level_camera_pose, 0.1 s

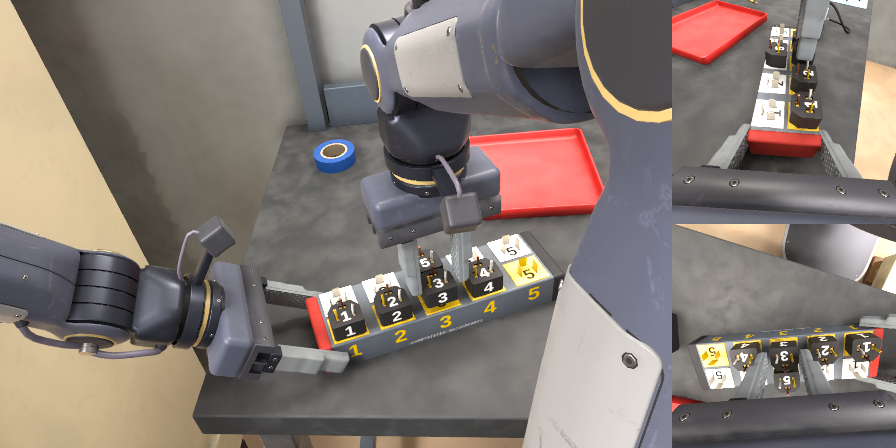R 29 415 405, 0 100 0, -97 0 -25, 37. L -92 465 393, 80 57 20, 25 0 -97, 75. Camera 489, -11 63 77, 99 17 0
R507604351500600500403500475037 L477616348580557520525500403075

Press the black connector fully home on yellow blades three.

R507601352500600500403500475037 L477617348579558520525500403065
